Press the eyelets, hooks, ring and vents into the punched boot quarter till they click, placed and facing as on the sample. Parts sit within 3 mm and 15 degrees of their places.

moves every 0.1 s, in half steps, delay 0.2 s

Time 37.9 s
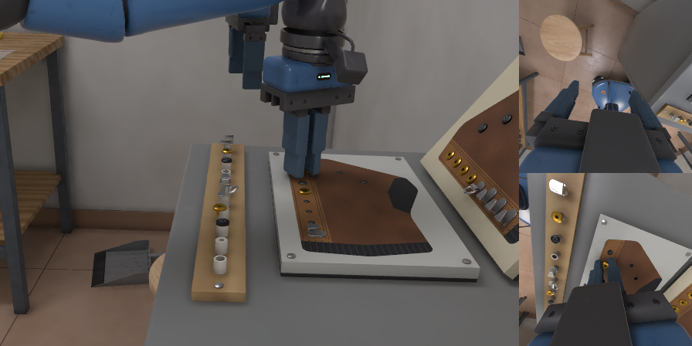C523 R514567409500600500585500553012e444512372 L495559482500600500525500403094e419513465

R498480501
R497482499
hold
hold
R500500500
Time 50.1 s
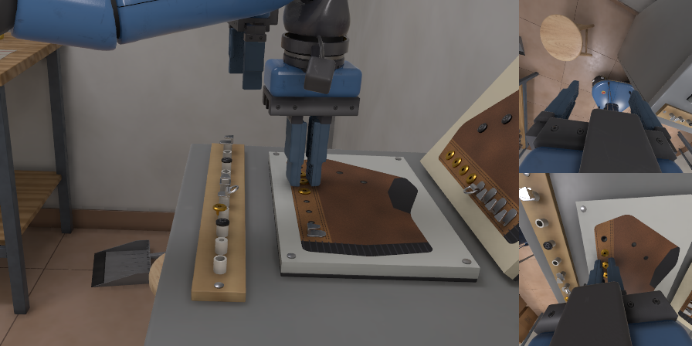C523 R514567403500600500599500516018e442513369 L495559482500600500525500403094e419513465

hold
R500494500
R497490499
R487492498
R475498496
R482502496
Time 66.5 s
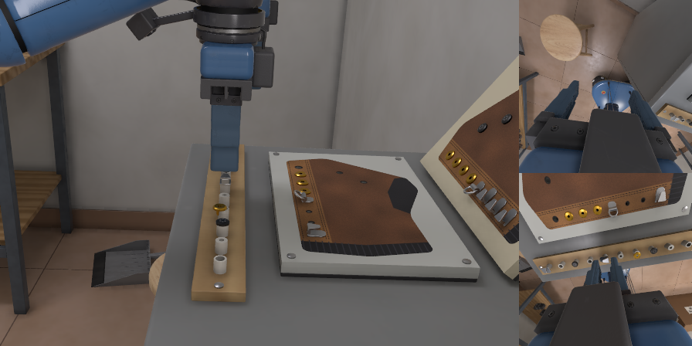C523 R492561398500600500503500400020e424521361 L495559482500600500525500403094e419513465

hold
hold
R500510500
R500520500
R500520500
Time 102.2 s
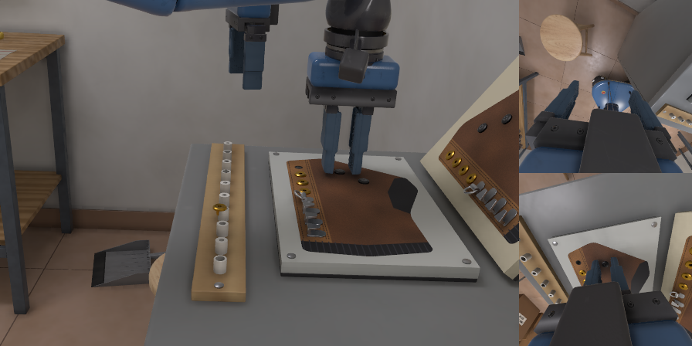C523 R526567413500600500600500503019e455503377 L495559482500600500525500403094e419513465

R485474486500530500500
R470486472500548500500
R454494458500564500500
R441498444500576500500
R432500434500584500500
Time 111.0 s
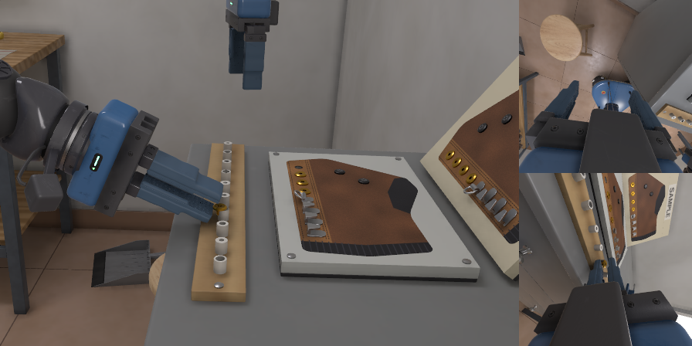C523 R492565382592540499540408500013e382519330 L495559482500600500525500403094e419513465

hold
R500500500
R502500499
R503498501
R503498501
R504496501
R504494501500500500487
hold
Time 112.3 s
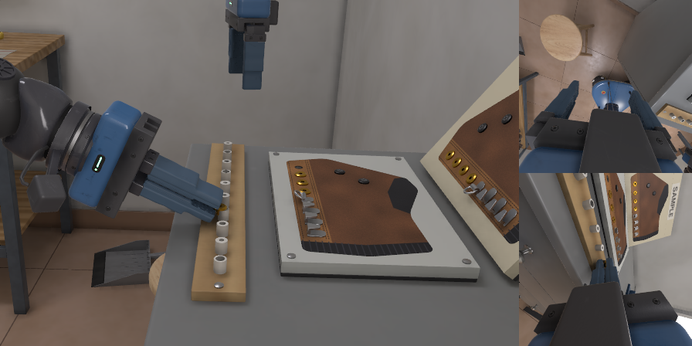C523 R492566382591542499542409500003e381519331 L495559482500600500525500403094e419513465

hold
R511488503
R513486502
hold
R515484501501500496500
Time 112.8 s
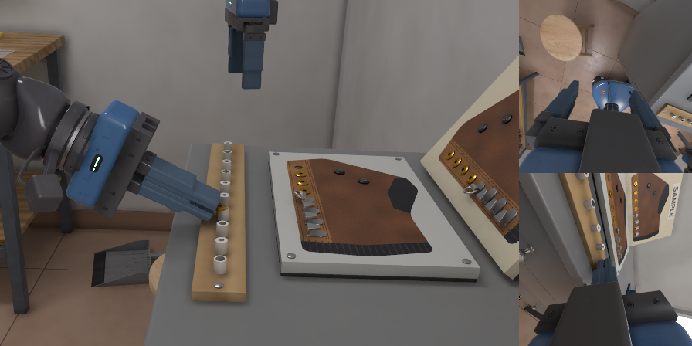C523 R491566382591543499543409500002e381519331 L495558482500600500525500403094e419513465

hold
R518484502
R520486504
hold
R504506501501500502500
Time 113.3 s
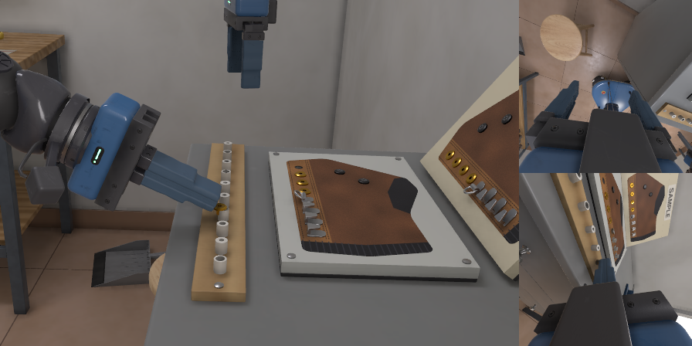C523 R492563382591541499541409500000e381519331 L495558482500600500525500403094e419513465

hold
hold
hold
hold
R489502499499500511500
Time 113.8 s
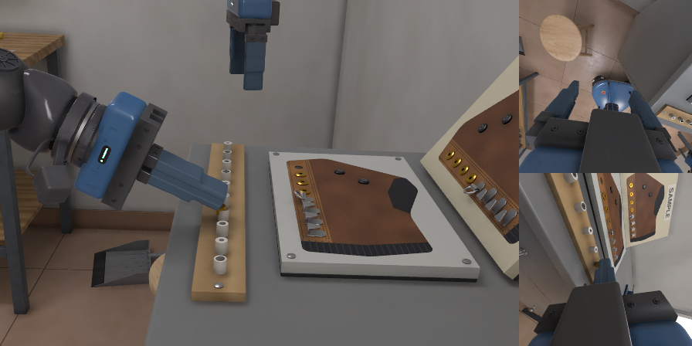C523 R493563382591541500541409499000e382519331 L495559482500600500525500403094e419513465

R482500498498500520513
R480502496499500528500
R482504498499500530500
R490504501500500525500
R498504501501500521500
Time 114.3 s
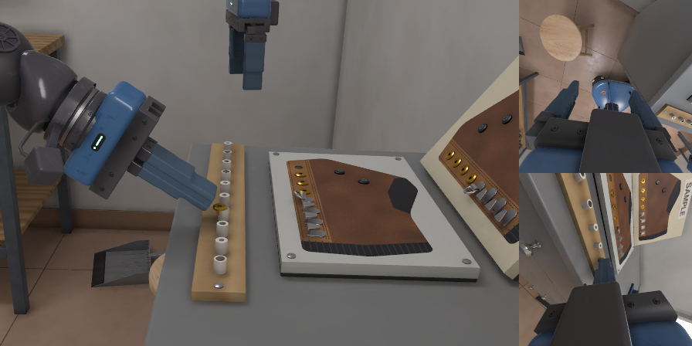C523 R489564381582557499557418500007e380519331 L495559482500600500525500403094e419513465

R503504501
hold
hold
hold
hold
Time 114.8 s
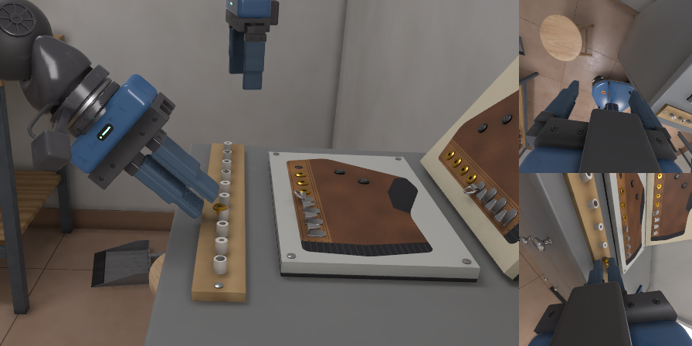C523 R489565382577564499564423500013e381520333 L495559482500600500525500403094e419513465

hold
hold
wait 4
R506500500
R515500499500498500500
R515502499
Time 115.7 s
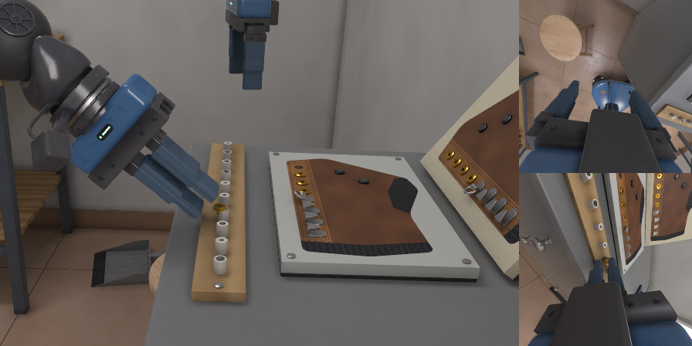C523 R489565382577564499564423499013e382520334 L495559482500600500525500403094e419513465

R508506499
R504506501
R503502501
R502500499
R502500499
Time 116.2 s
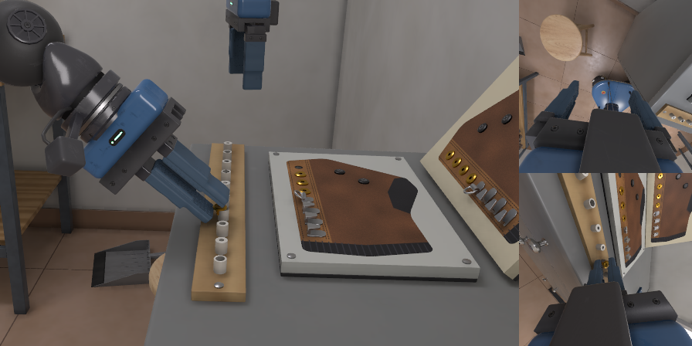C523 R492566382577564500564423500013e382520336 L495559482500600500525500403094e419513465

R503500501
R504498501
R508496499
R510494499
R513492500
R513492502
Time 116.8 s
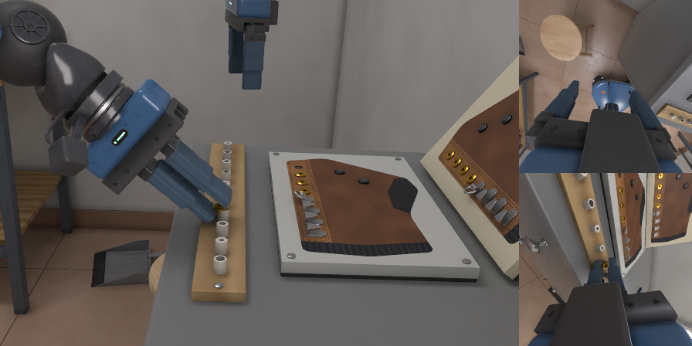C523 R493566382576565500565424500014e383520336 L495559482500600500525500403094e419513465

R515492501499500498500
R515490501
hold
hold
hold
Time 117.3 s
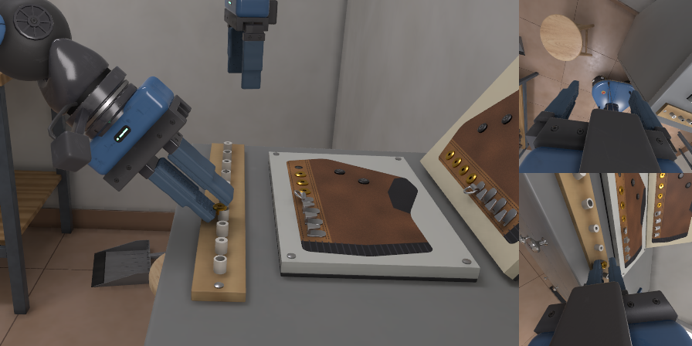C523 R493566381575566500566425501015e383521337 L495558482500600500525500403094e418513465

R515490501
R515488501
hold
R515486501
hold
R515484501
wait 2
R516484503
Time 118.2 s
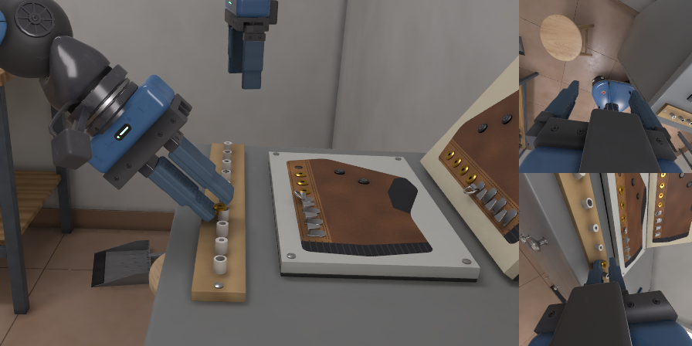C523 R493565381574567500567426501015e383521337 L495558482500600500525500403094e419513465

hold
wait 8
R518484504501500491500
R520486504503500489500
R520486504503500484500
R520484504501500478500
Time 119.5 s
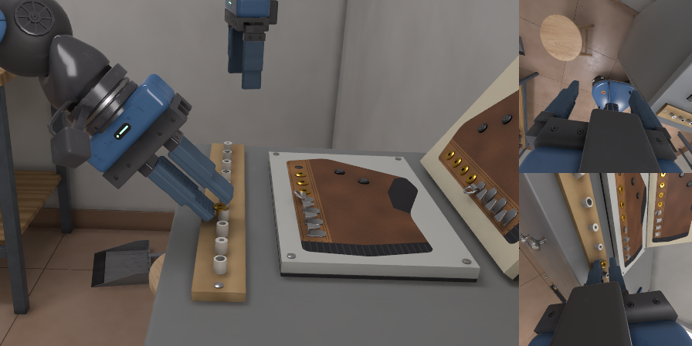C523 R493565381575567499567425501016e383521337 L495558482500600500525500403094e419513465

R522484503501500477500
R522484503502500474500
R520482504502500474507
R520480504502500474500
R520480504502500474500
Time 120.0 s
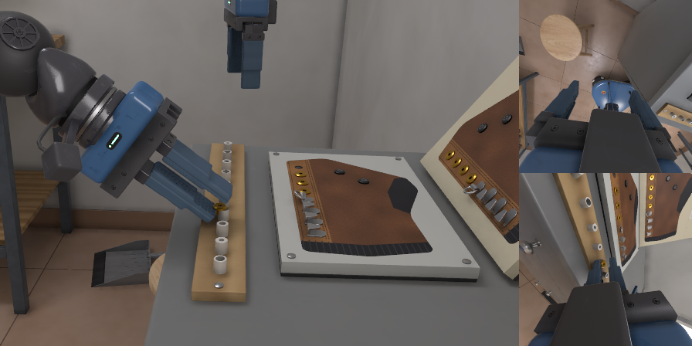C523 R493565381583556499556417500016e381520334 L495558482500600500525500403094e419513465

R520478504502500474500
R519478506501500477500
R519478506502498480500
hold
R521478506501500489500
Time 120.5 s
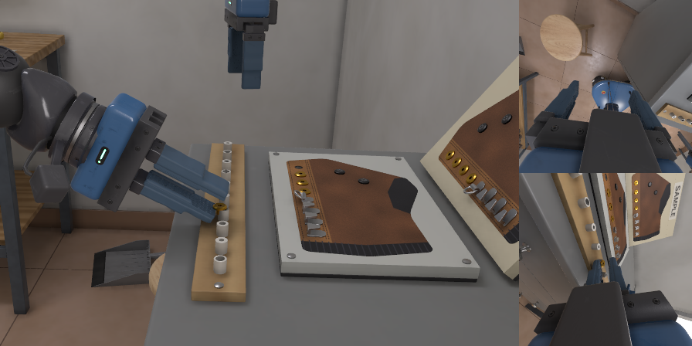C523 R492565381590543499543410501016e381519331 L495558482500600500525500403094e419513465

hold
hold
hold
R521478506
hold
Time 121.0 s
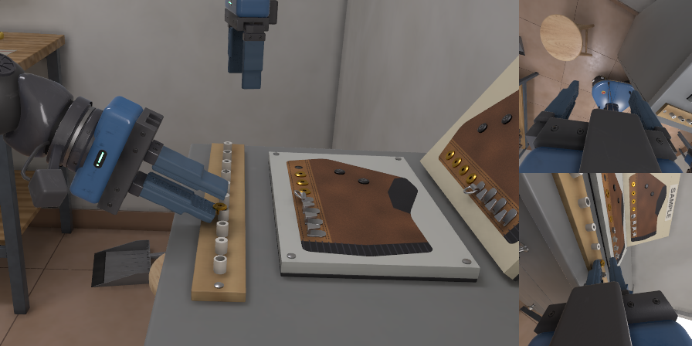C523 R492564381591542500542409501016e381519331 L495558482500600500525500403094e419513465

hold
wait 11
R521478506
hold
hold
hold
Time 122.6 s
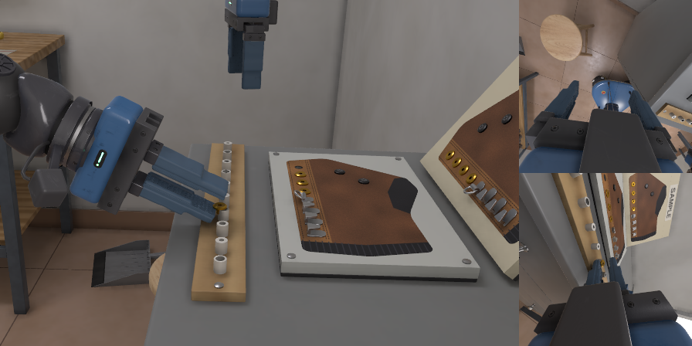C523 R492564381591542500542409501017e381519331 L495558482500600500525500403094e419513465

hold
hold
hold
R517484507
R515490506
R513494506503500491500
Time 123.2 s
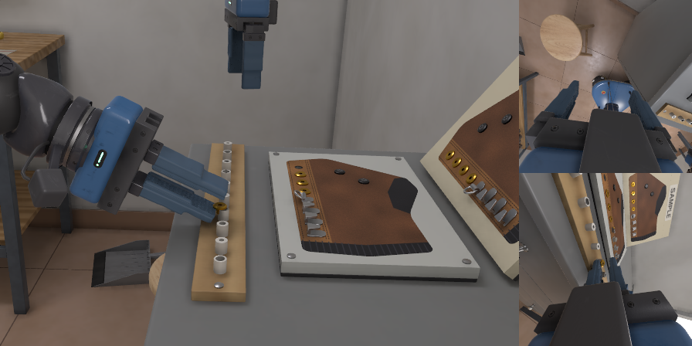C523 R492564381591541499541409501016e381519331 L495558482500600500525500403094e419513465

R511498507503500491490
hold
hold
hold
R512496504501498496487
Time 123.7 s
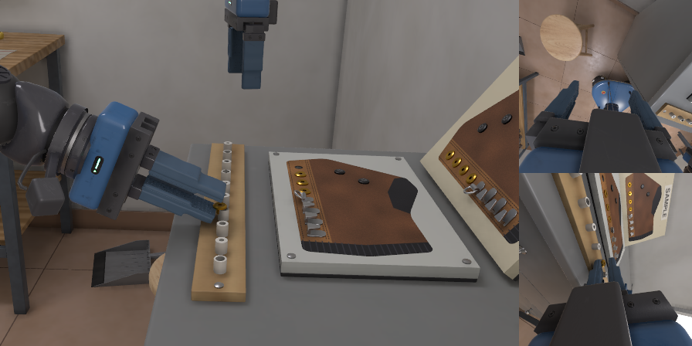C523 R492565381593538499538407500012e381519331 L495558482500600500525500403094e419513465

R515488506
R515488506501500496500
R516486505
R519484506502500493500
R519482506501500489500
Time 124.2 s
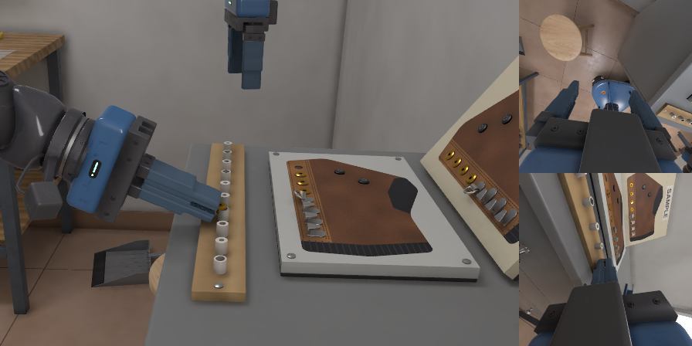C523 R492566381593538500538407501003e381519330 L495558482500600500525500403094e419513465

R519480506501500489500
R521480506
R521478506
hold
hold
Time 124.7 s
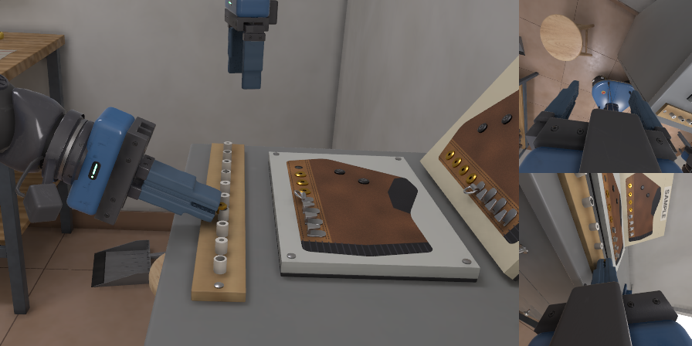C523 R492566381593536500536407501003e381519330 L495558482500600500525500403094e419513465

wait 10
R521478506
hold
hold
hold
hold
hold
hold
hold
hold
R521478506
hold
hold
hold
hold
hold
hold
hold
hold
R521478506
hold
hold
hold
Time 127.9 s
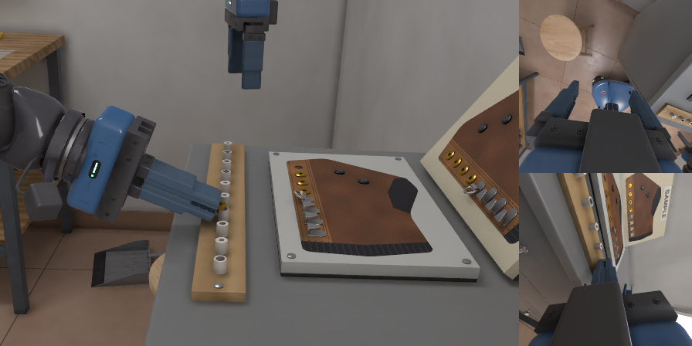C523 R492565381593536500536407501002e381519330 L495558482500600500525500403094e419513465

hold
hold
hold
hold
hold
hold
hold
hold
R521478506
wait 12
R521478506
hold
hold
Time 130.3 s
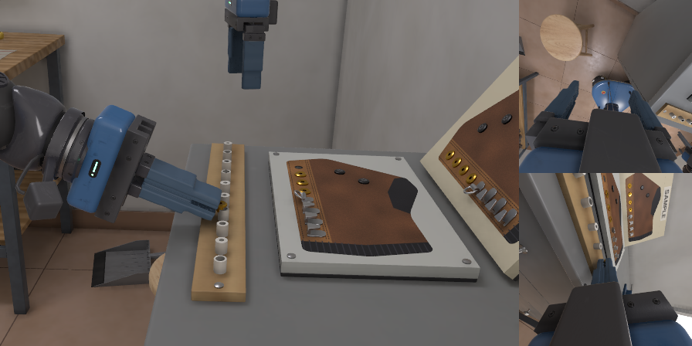C523 R492565381593536500536407501002e381519330 L495558482500600500525500403094e419513465

hold
hold
hold
hold
hold
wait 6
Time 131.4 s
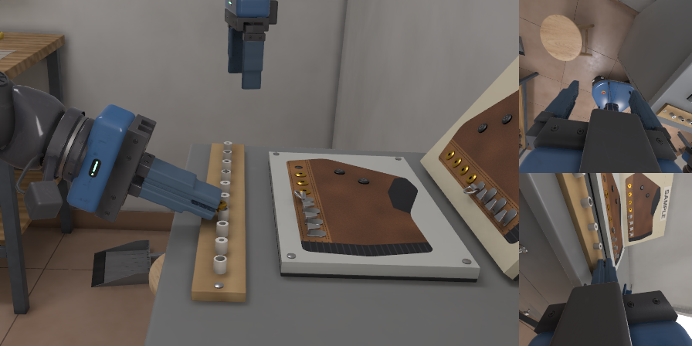C523 R492565381593536500536407501002e381519330 L495558482500600500525500403094e419513465

hold
hold
R521478506
hold
hold
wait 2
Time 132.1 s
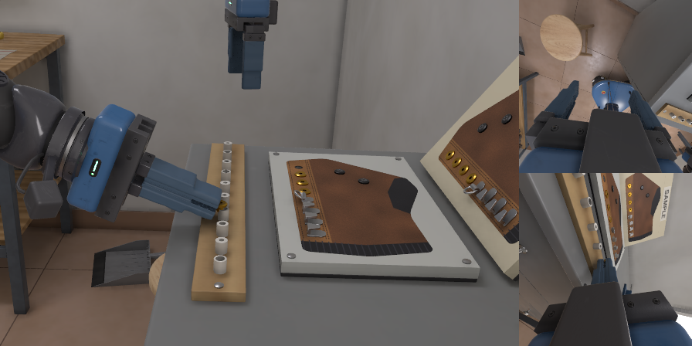C523 R492565381593536500536407501002e381519330 L495558482500600500525500403094e419513465

hold
hold
hold
hold
hold
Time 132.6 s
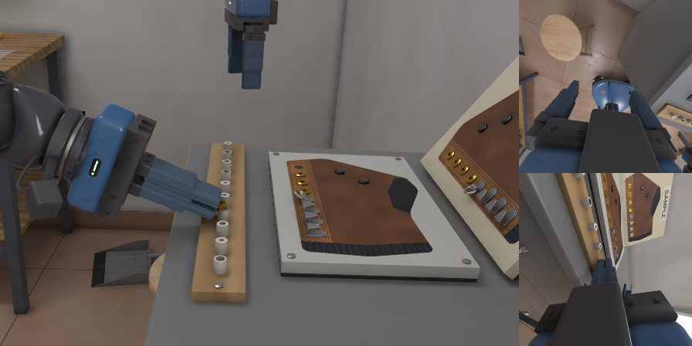C523 R492565381593536500536407501002e381519330 L495558482500600500525500403094e419513465

hold
hold
hold
hold
hold
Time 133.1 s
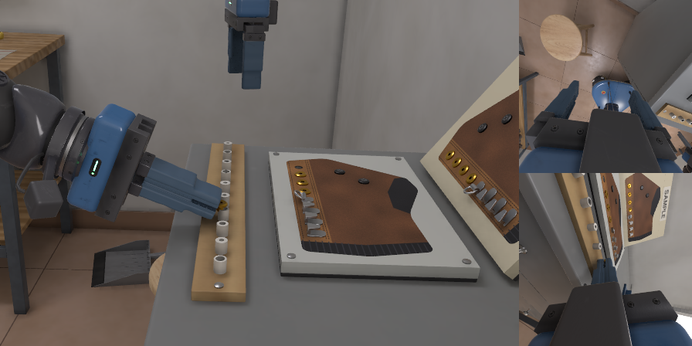C523 R492565381593536500536407501002e381519330 L495558482500600500525500403094e419513465

hold
hold
R518478504
hold
R518478504
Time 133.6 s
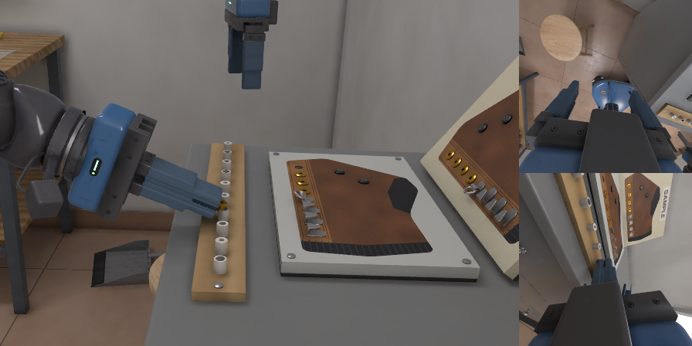C523 R492565381593536500536407501002e381519330 L495558482500600500525500403094e419513465

hold
hold
hold
hold
hold
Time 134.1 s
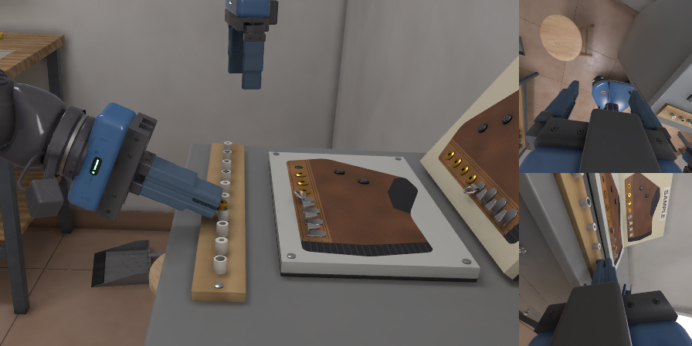C523 R492565381593536500536407501002e381519330 L495559482500600500525500403094e419513465

hold
hold
hold
R516480505
hold
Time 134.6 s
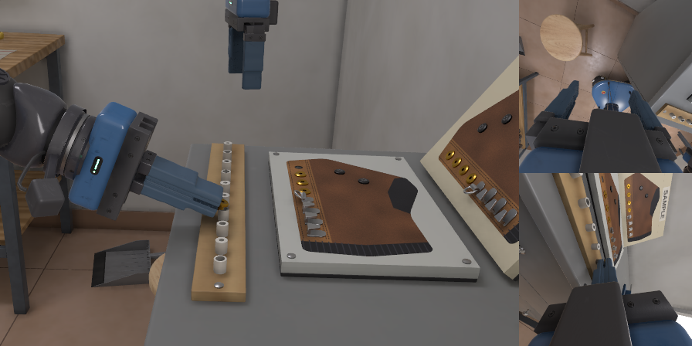C523 R492564381593536500536407501002e381519330 L495559482500600500525500403094e419513465

hold
hold
hold
hold
hold
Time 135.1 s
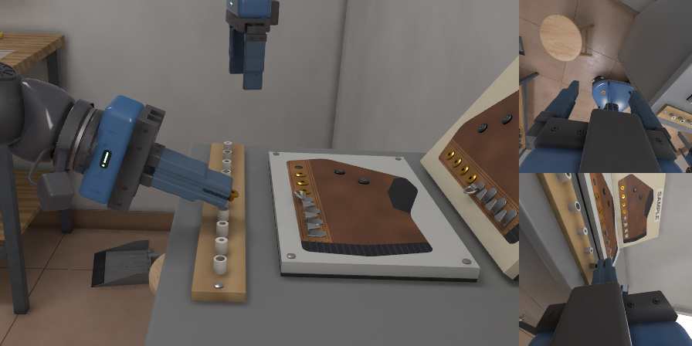C523 R495562382594533500533406500001e382519331 L496559482500600500525500403094e419513465

hold
hold
R498498501
hold
hold
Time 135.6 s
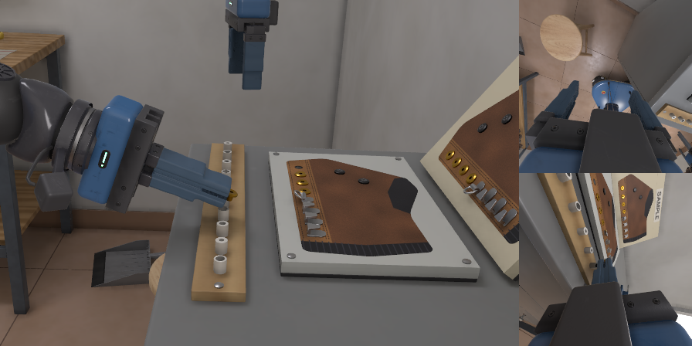C523 R494562382594533500533406500001e381519331 L495559482500600500525500403094e419513465

hold
R513460519496496499500 L508498491498518501460
R527428542489490499500 L518500479494538500460
R536446564484486501500 L526500472492552501460
R543478576481484500500 L528502470492560501500
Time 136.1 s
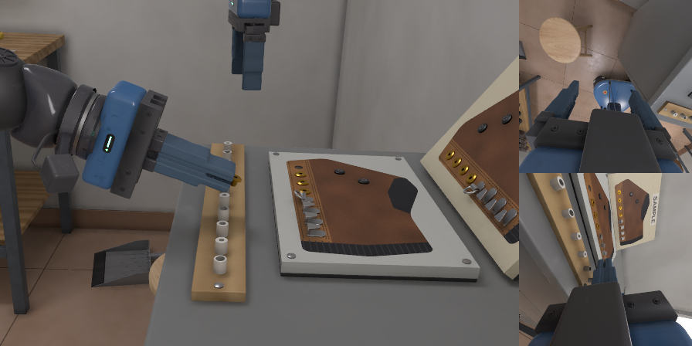C523 R497554386594533502533406505001e383520332 L497559480500600498511498401094e420512465

R548490587478480499500 L532500462489568499460
R545492590478480499500 L532498458487576498460
R541490590480480496500 L533496453486582496465
R535488585480480496500 L531494447485586494500
R526492571482482498500 L531492443482590491500
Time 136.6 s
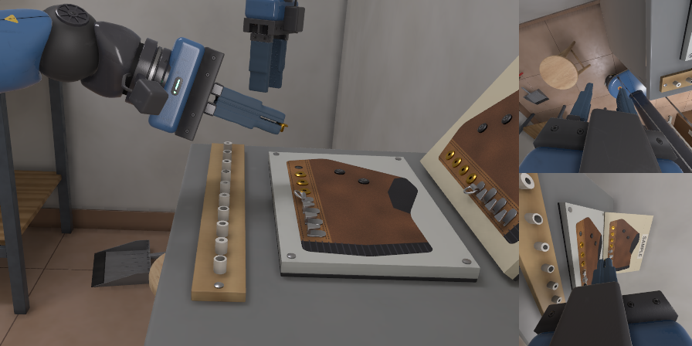C523 R509550409594533511529409529001e398524345 L506559469496599489447488416031e429507463

R518498555487486498500 L531490441480594490500
R511500532 L528488438479596488500
L525486437478594486500
R499500498500498500500 L523484437478592484500
L521480438477590482500
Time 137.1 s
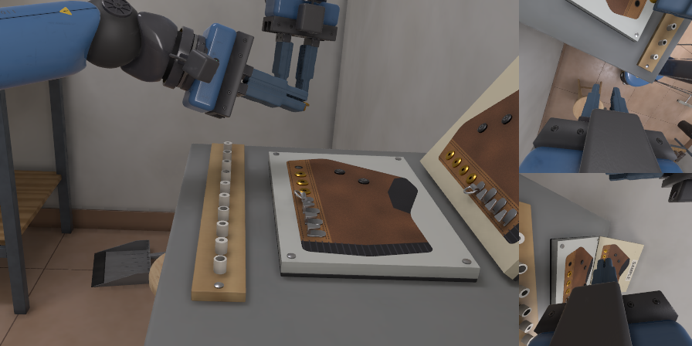C523 R514549422593533517524412541001e406524353 L513556453489597476401487491023e440499460

L517480437475588481500
L514480441475584481500
L511480444477578480500
L508480449477570480500
L505482452477564482500
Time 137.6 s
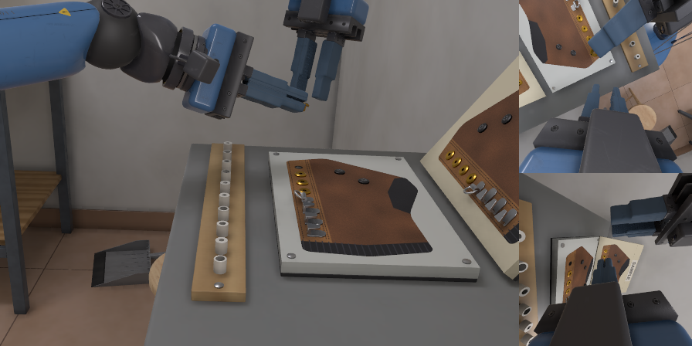C523 R514550421593533518524412541001e405524352 L518551436482592466425509566023e449489455

L503482459480556484500
L502484463482546485500
L501488470485536488500
L499492484491522492500
hold
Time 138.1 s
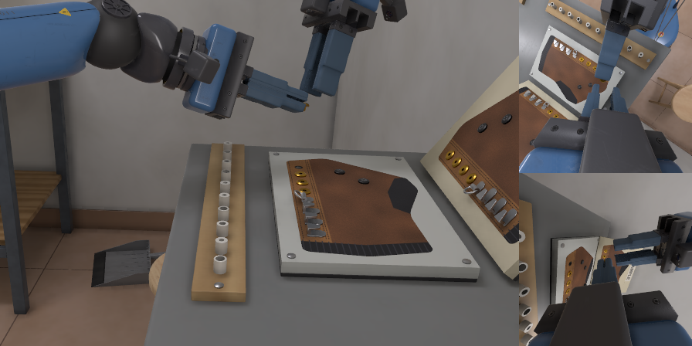C523 R514550421593533518524412541001e405524352 L518547425476589460468531589023e454482452

hold
L501500502
hold
hold
hold
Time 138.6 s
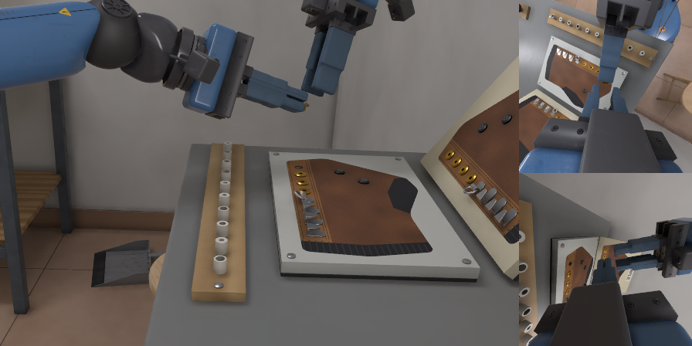C523 R514550421593533518524412541001e405524352 L519547425476588460471533590023e454482452

hold
hold
R503500501
hold
hold
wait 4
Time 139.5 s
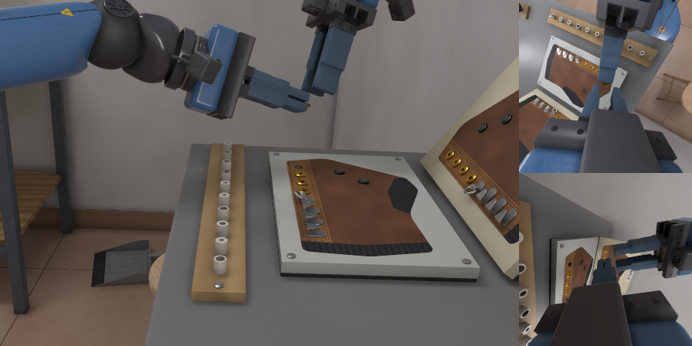C523 R514550421593533518524412541001e405524353 L519547425476588460471533590023e454482452

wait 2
L498508494
L495516491
L495518491
L496516493
L498512494
L498508494
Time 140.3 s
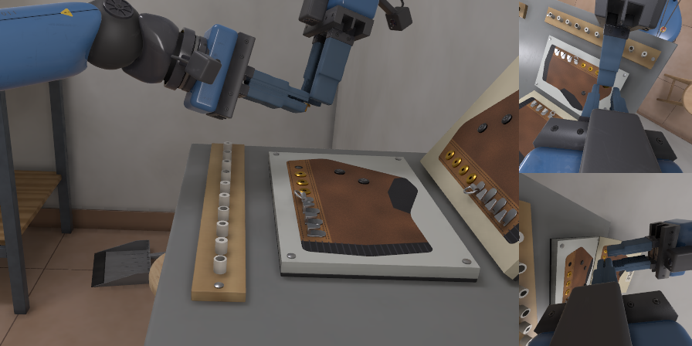C523 R514550421593533518524412541001e405524353 L518551423476588460471533590023e454482451

hold
L497502499
hold
L500500500500500500477
hold
